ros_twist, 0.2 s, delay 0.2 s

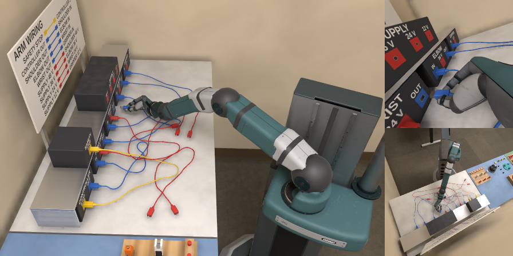R -159 -815 840, 35 -83 -44, -93 -37 -3, 3, tips 16 33 124, 16 57 126, 6 45 63. Base. Camera 828 -20 1814, -68 -32 -66, -44 90 1

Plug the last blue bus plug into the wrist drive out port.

twist: {linear: {x: 0.023, y: -0.059, z: -0.039}, angular: {x: -0.01, y: -0.10, z: -0.01}}
gripper: {position: 0.000}
thumb: {thumb_x: 0.000, thumb_y: 0.000, thumb_z: 0.000}
index: {index_x: 0.000, index_y: 0.000, index_z: 0.000}
middle: {middle_x: 0.000, middle_y: 0.000, middle_z: 0.000}
cmd_vel: {linear: {x: 0.000, y: 0.000}, angular: {z: 0.00}}
